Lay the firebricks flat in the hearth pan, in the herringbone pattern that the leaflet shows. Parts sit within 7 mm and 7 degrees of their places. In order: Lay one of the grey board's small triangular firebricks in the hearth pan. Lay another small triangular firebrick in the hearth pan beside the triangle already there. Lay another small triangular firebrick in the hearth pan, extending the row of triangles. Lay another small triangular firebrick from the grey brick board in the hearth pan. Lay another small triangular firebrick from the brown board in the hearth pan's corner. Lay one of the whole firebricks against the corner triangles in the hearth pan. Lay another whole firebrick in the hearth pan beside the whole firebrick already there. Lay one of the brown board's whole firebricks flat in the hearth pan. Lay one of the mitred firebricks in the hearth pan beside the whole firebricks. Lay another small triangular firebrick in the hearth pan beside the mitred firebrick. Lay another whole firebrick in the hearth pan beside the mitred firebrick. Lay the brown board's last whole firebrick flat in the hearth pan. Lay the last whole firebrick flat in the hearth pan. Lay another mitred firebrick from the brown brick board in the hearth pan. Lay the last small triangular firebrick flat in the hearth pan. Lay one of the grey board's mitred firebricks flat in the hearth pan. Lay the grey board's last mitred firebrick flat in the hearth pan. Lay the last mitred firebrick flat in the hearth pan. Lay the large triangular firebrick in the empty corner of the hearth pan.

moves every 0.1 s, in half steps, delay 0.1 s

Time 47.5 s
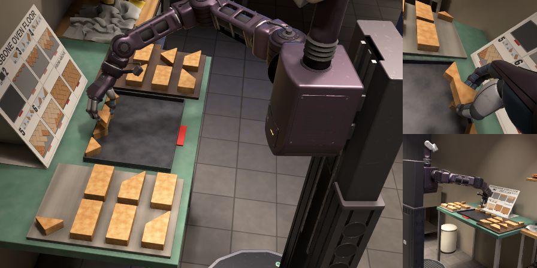C541 R452750547514598488432501426032t513516605i520561605m506561605r491536547l482535543e518684592

R502498419497432496500e440518438
R502498421497434496500e441514432
R503504425497440496500e443516428
R504510433500444498500
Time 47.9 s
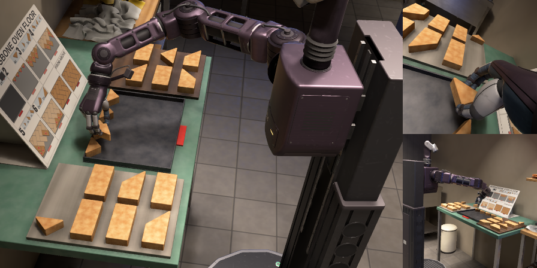C541 R452750532520598493469500405032t513516605i520561605m506561605r491536547l482535543e507687580

R502516447500458498500
R503516465500472498500
R504512483500486498500
R503504493
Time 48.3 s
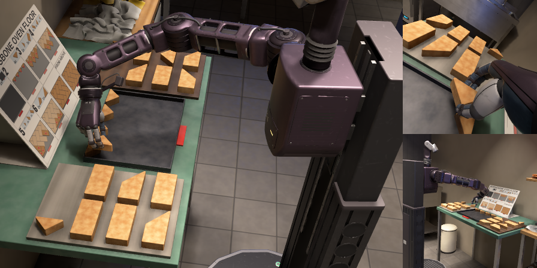C541 R453753525523597498490500401032t513516605i520561605m506561605r491536547l482535543e502691570

hold
hold
R500516498503500504500
R498532500503500506500
R500534500
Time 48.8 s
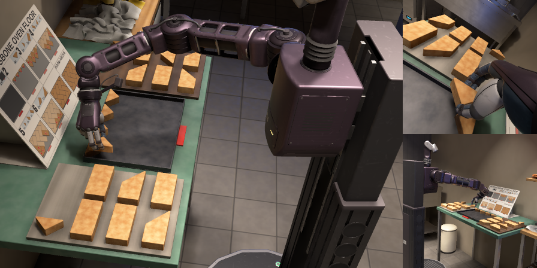C541 R453755525522598499491501400032t513516605i520561605m506561605r491536547l482535543e502692569

R500522498
R497510494506500501500
R495508493514500500500
R495506493522500499500
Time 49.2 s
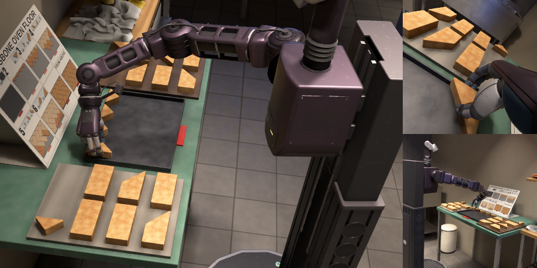C541 R452759525521598501491503400032t513516605i520561605m506561605r491536547l482535543e501694567

R497504494526500496500t500509498i499496499m500495498
R499502496518500497500t500503500i500499500m500498500
Rt500499500i500501500m500501500
R502498500502500502500t500497500i500503500m500503500
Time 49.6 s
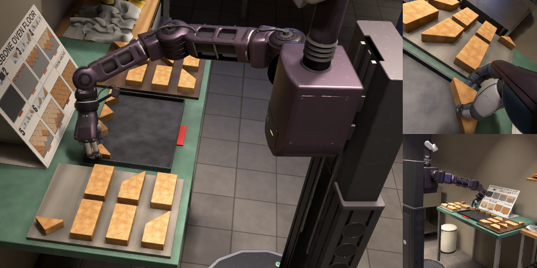C541 R451761524522597513491516402034t513515605i520562605m506561606r491536547l482535543e499692564

Rt500495500i500505500m500505500
R502498498i500505500m500506500r500500503l500499501
Rt500498500i500503500m499504500r500499503l500498504
Rr500498506l500499503
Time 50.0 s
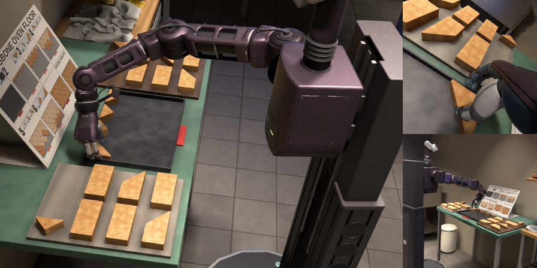C541 R451760525522597514491516402043t513511605i520567605m506567606r491535548l482534544e499692564

Rr500500503
Rm500499500r500500503l500500501
Rl500500501
Rr500500502l500500501
Rl501500501
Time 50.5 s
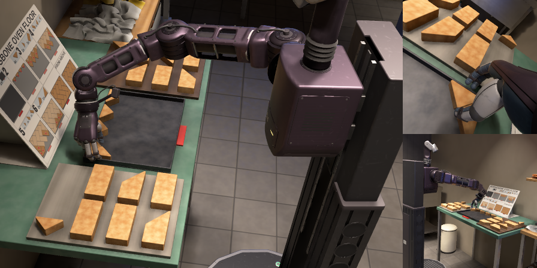C541 R451761524522597514491516402044t513511605i520567605m505567606r492534554l482534547e499692564

Rr500500501l501500501
R502490500l500500501
R504476497498500502500r500499501l500500501
R503458493495504509500l500500501e506470529
R504448485490508518500e517462548
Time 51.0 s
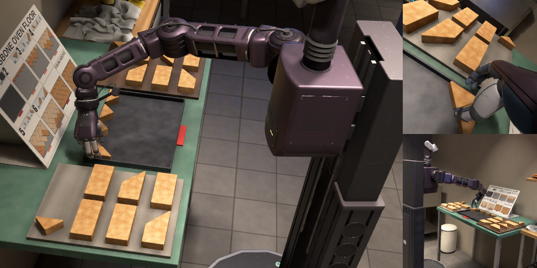C541 R451757524520597513490515402044t513511605i520567605m505567606r492534555l482533549e500690566

R504452471487522524500t500489500i500512500m500512500l500500501
R507472450486536528500
R506488430487552524500t500491500
R506496416490560516500
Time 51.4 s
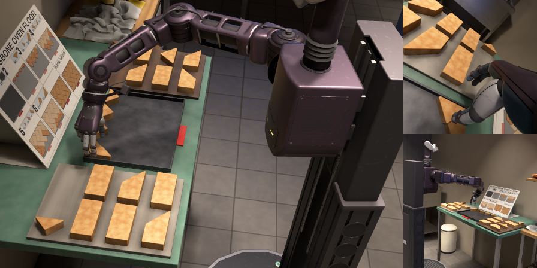C541 R451751516505600503468504405065t513501605i520578605m505578606r492534555l482533550e504684575

R505498412493562505500e475440465
R506498416496558499500l501499500e467436444
R505498422497556496500e472460446
R504500420497560496500e477508455
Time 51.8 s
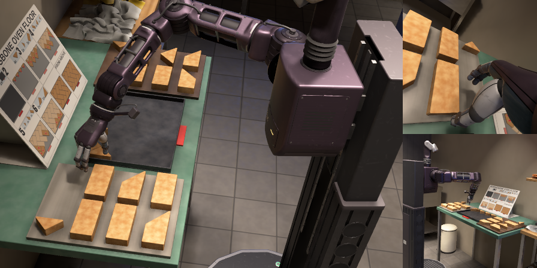C541 R452751501504600498436501423067t513500605i520579605m505579606r492533555l482533550e499674567

R502498417496564499500
R501498411496568501500e477538439
R501496409496570501500e474532421
R500496407496570501500e477526410
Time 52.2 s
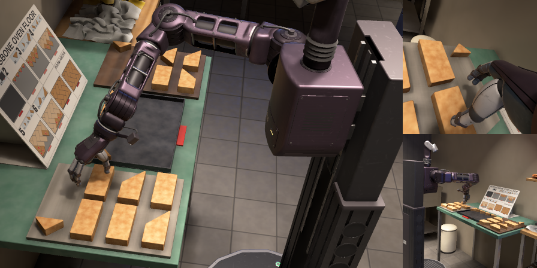C541 R453751485504600494410501456067t513500605i520579605m505579606r492533555l482533550e495680556

R503498409494568501500e481530402
R504498415496564501500e487524397
R505500422496558501500e493516398
R503500441498544500500e498506417
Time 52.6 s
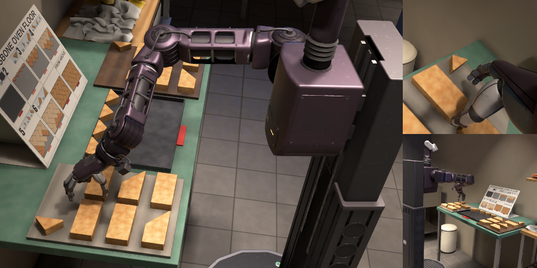C541 R453751469501600490400501496067t513500605i520579605m505579606r492533555l482533550e492684537

R502500459498530500500e499500439
R503502479e502502471
hold
hold
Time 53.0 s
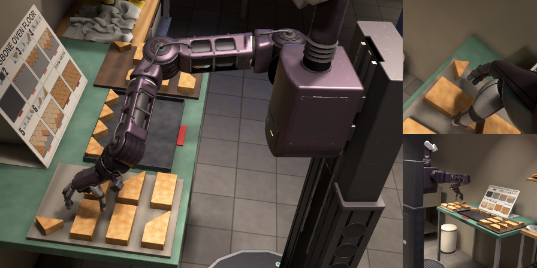C541 R453751464500599489400501510067t513500605i520579605m505579606r492533555l482533550e492685529

hold
hold
hold
R502526500500502502500
R502550500
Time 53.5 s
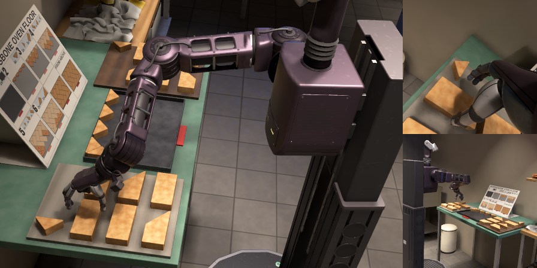C541 R453752464500599489400501510067t513500605i520579605m505579606r492533555l482533550e492685529

R502558500
R502542498t500505500i500493500m500494500
R502522500t500511500i500487500m500488500
Ri500487500m500488500
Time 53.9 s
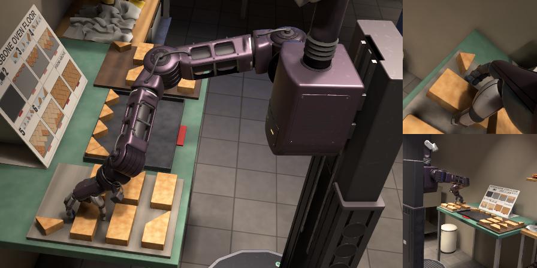C541 R453761464499599489401500510052t513506605i520571605m505571606r492533555l482533550e494692528

Rt500510500i499500500m500497500
Rt500503500i499499500m500499499
Rt501511500i499494500m500495499r500500498l500501499
Rt501518498i500489499m500490498l500500498
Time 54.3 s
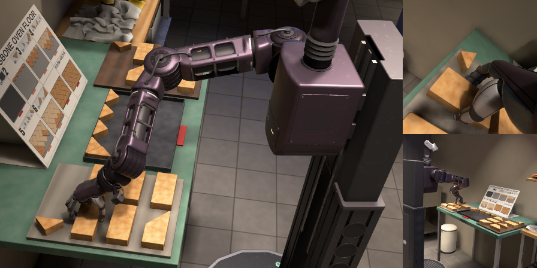C541 R453761464499599489401500510050t513508605i520570605m505570605r492533554l482533548e494692528

Rt501520498i500489499m500490498r500500497
R502496500t501521497i499488499m500489498l501500498
R502484498r500500498l501501498
R500466498502498500500r500500498e494474503
R500446500506498501500t501521497r500500498l500500498e492458501
R497436507510494501500
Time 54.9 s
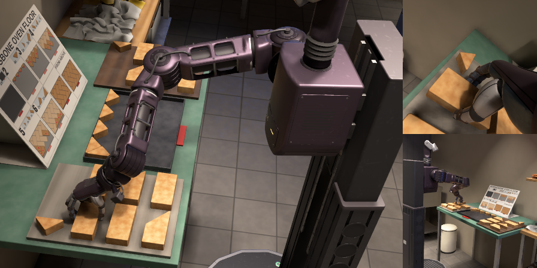C541 R453758464499600490400500510049t513508605i520569605m506570605r492533551l483534546e493688528

R488450526512482500500r500500498l500500498
R477470548512466498500
R469490579508446499500
R469496602502432500500r500501499l500501499e508478620
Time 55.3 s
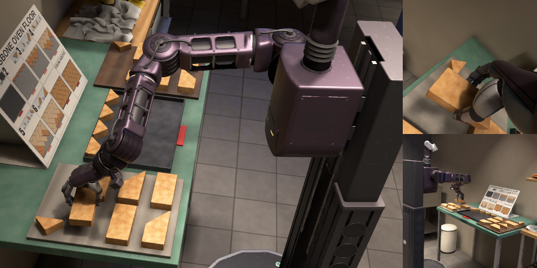C541 R450750470500600497400500495049t513508605i520569605m506570605r492533549l482533544e492682537

R475498619496426499500e520472637
R488496625493426497500e530468631
R503494629494438499500
R515496631494452499500m499489498r500501499l500501499
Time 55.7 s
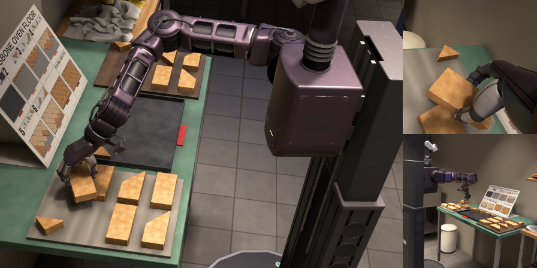C541 R446750495503600496415501447049t513508605i520569605m506570605r492534548l482534543e496677561

R530496637495472497500
R541496640495486497500
R554502635495496497500e574492604
R559508625495500497500r499501499e581508599
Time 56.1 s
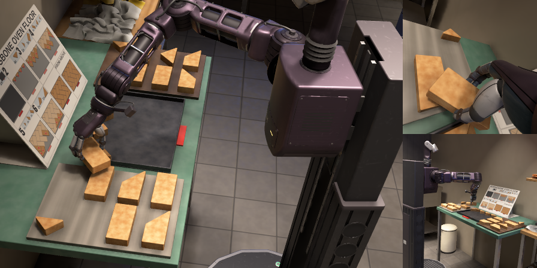C541 R450750517505600494423500437049t513508605i520569605m505570605r492535547l482535542e508675582

R552514593e565516573
R538516563e552522549
R521512531500500498500e524508523
Re509506507
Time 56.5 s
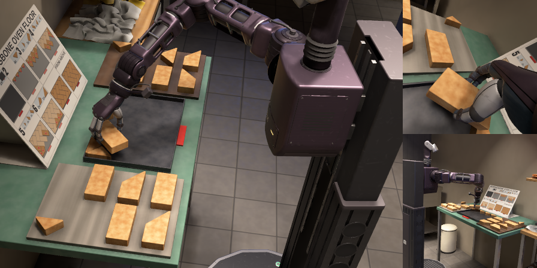C541 R458753534506600492422499437049t513508605i520569605m505569605r491536547l482535542e517678592

hold
R504496497
hold
hold
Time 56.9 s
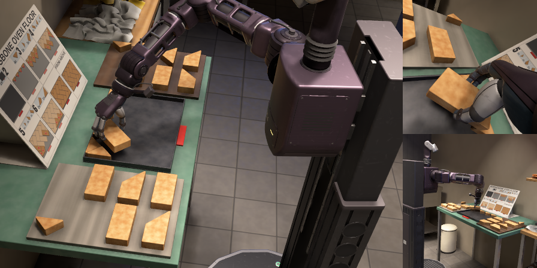C541 R459753535506599492422500437049t513508605i520569605m505569605r491536547l482535542e518678593

R501506496500500498500
R499516494
R499522494500498498500
R499520496
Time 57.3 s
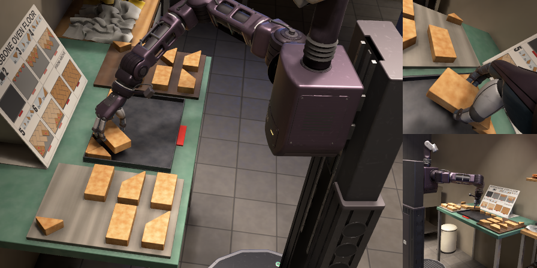C541 R459755534507599492423500437049t513508605i520569605m505569605r491536547l482535542e517679591

R502516498
R502512498498500502500
R500508500495500507500
R498508500490500514500
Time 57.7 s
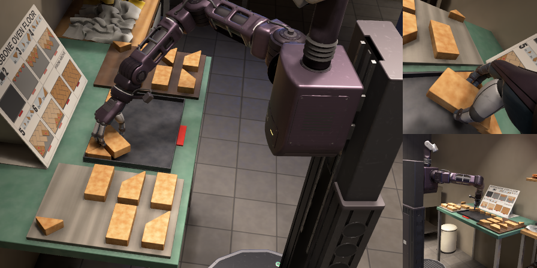C541 R459759534507599491423500436049t513508605i520569605m505569605r491536547l482535542e516681591

R500508502483500521500
R505510503481500523500t500516498i500492499m500492498
R506506501487502518500t500506500i500497500m500498500
R504502499t500499500i500501500m500501500
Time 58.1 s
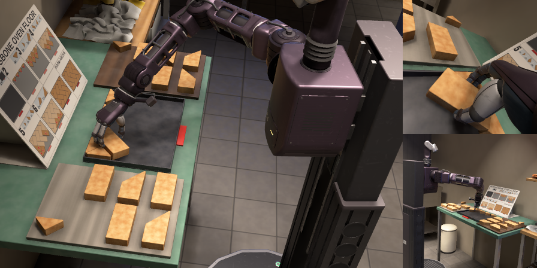C541 R458761535495598481424484437050t512507605i520569605m505569605r491536547l482535542e520685594

R502498498498500502500t500497500i500504500m500504500
Rt500497500i500505500m500505500
Rm500505500
Rt500499500i500503500m500504500r500499502l500499501
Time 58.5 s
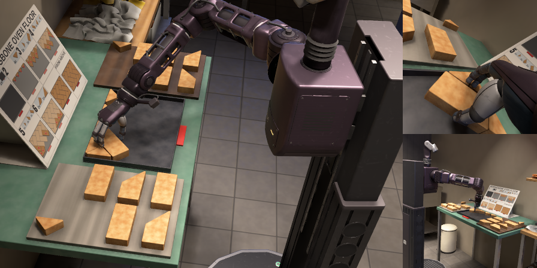C541 R458761535493598479424481438057t512503605i520573605m505573605r491536547l482535542e520685594

Ri500502500r500498505l500498504
Rr500499504l500499503
Rl501499505
Rr500501503l500500503
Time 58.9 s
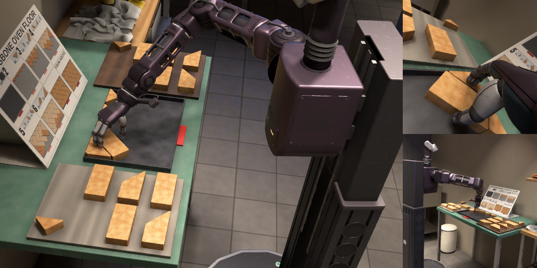C541 R458761535493598479424481438060t512503605i520576605m505576605r491534551l481534546e520685594

hold
Rr500500502l500500501
Rr500500502
R503490495l501500501
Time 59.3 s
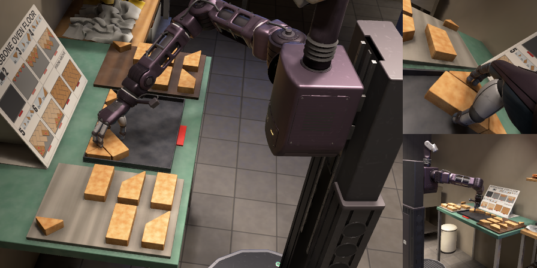C541 R458761535493598479424481438061t512503605i520576605m505576605r491535554l482533549e520685594

R503476495502500500500r500500501
R502458490508504497500r500499501
R501446480517510491500l500499501
R500450460523520489500t500497500i500503500m500503500
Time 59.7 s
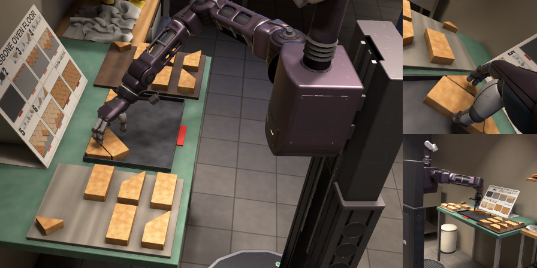C541 R458755534495599484422486439061t512503605i520576605m505576605r491534555l482533550e521682595

R497468438524534484500
R494488418518546485500
R492496406507554491500
R493498400499558496500
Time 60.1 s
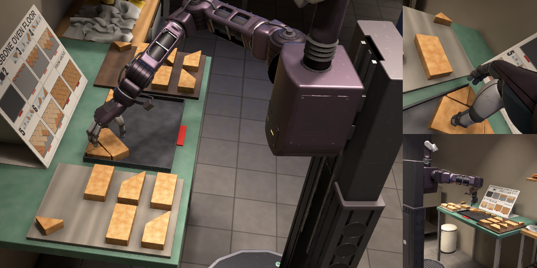C541 R458751521501600496409500460066t512500605i520578606m505579605r491534556l482533550e512685586

R496498402494558499500
R496500406492556499500e445528415
R497500410492552499500
R497500426494542499500
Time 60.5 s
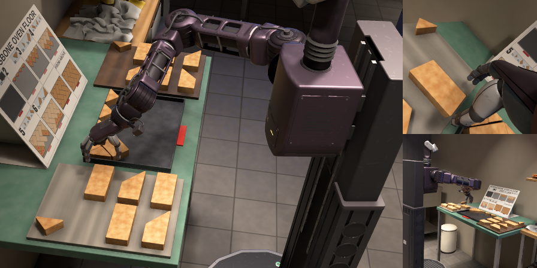C541 R457751503500600491400500495066t512500605i520579606m505579605r491534556l482533550e502690571

R500500445496532501500e473508441
R502500469498518500500e482496460
R502498486e491496481
R501498496500502500500
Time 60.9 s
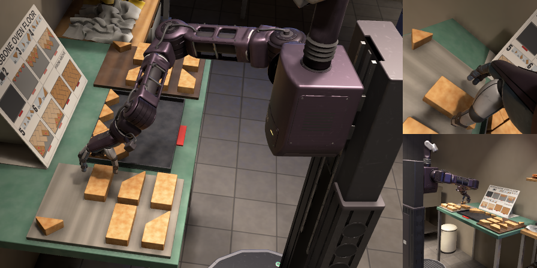C541 R456751496499599489400500510066t512500605i520579606m505579605r491534556l482533550e498691562

hold
hold
R502526498
R500552498
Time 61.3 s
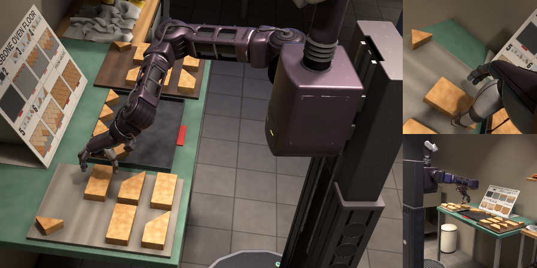C541 R456753496499599489400500510066t512500605i520579606m505579605r491534556l482533550e498692562

R500558500
R500542500t500505500i500495500m500494500
R502522500t500511500i500489500m500488500
Rt500511500i500489500m500488500
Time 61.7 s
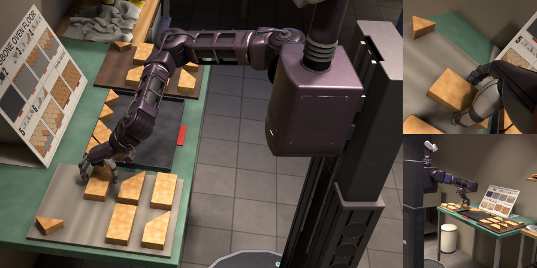C541 R456761496499599489400500510056t512505605i520573606m505573606r491534556l482533550e499697561

Rt500510500i500491500m500495500
R504500497502500500500t501503500i499500500m500499499
Rt501511500i499496500m500495499r500500498l501500498
Rt501519498i499492499m500490498
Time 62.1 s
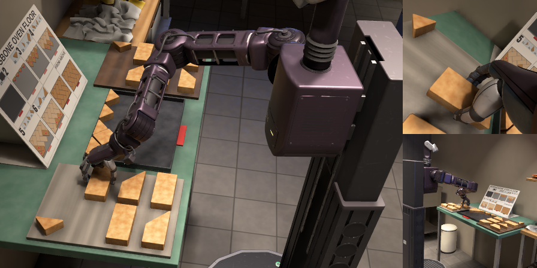C541 R456761496499599490400500510051t512508605i520571606m505571605r491534555l482533550e499697561

Rt501519497i500490499r500500497
R502498500t501520497i500488499m500488498l501500498
R502484498r500500498
R502468498502500500500r500500498l500500498e494474503
R500446500506498501500i499489499r500500498l500500498e490456503
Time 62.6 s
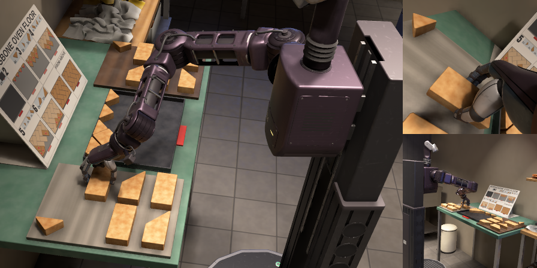C541 R456760496499600490400500510049t512509605i520570605m505571605r492533552l483533547e499696561

R501436508510494501500e489436506
R504448530512482500500r500500498l500501498e500440526
R506470556510468499500
R511490591506452499500
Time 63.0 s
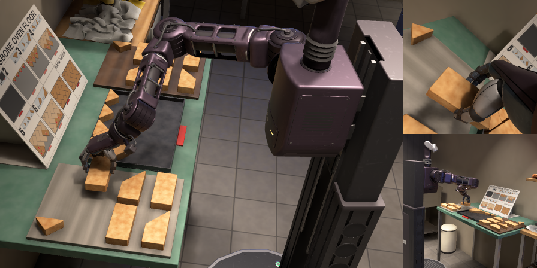C541 R457750501500600497400500499049t512508605i520570605m505570605r492533549l482533544e499686565

R513496615500440498500r500501498l500501499
R515498629496432499500
R515496629493432497500
R514496621493442497500
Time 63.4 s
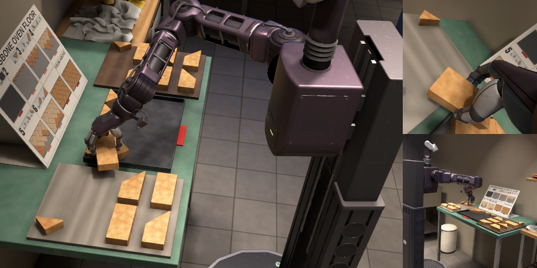C541 R458750520502600496406501465049t512508605i520570605m505570605r492534548l482534543e513681587

R510494612494452499500
R508498606494466499500
R508502608496478499500t502521497r500501499l500501499
R508510596496488499500
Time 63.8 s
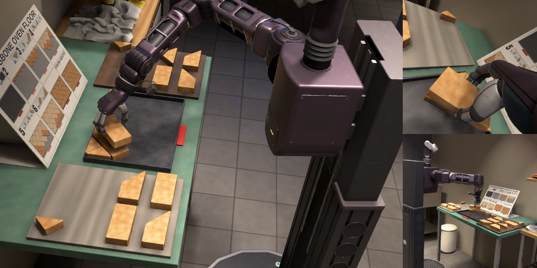C541 R460750544505600493421500439049t512509605i520570605m505570605r492535547l482535543e524678597

R508514570498494498500
R506512540
R502506516
hold
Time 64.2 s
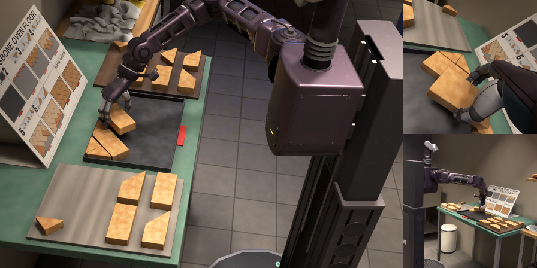C541 R461753554506599492423500437049t513508605i520570605m505570605r492535547l482535542e528680600

R502498498
hold
R502500498
R502514498e491502495
R500528498498498498500
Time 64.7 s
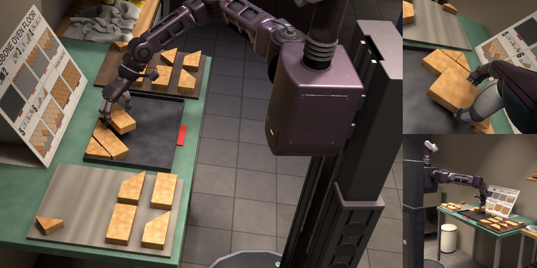C541 R461754554506599492423500437049t513508605i520570605m505570605r492535547l482535542e528681600

R501530496
R499520496498498500500
R500510498495500507500
R498508500490500514500
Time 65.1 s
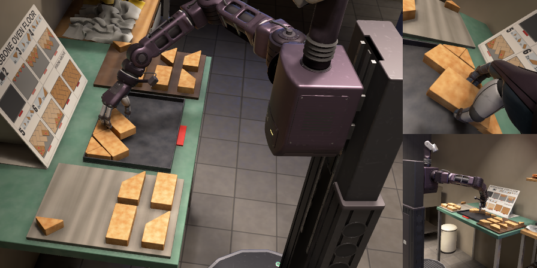C541 R460759554507599491423500436049t513508605i520570605m505570605r492535547l482535542e526683599

R500508502483500521500
R505508503481500525500t501516498i499492499m500491498r500501500
R506506501487502518500t500505500i500497500m500497500
R504502499t500499500i500501500m500501500r500499500
